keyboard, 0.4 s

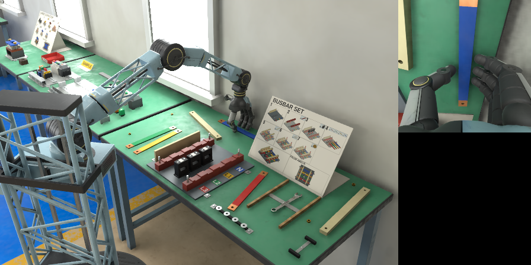R 170 1043 1885, 0 100 0, 76 0 65, 38, tips 0 -32 176, 30 30 178, 0 30 178, -30 29 178. Base. Camera 1066, -2 49 87, 100 4 0

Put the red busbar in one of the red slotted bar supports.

> x24 thumb 0 14 0 index 0 -13 0 middle 0 -13 0 ring 0 -13 0
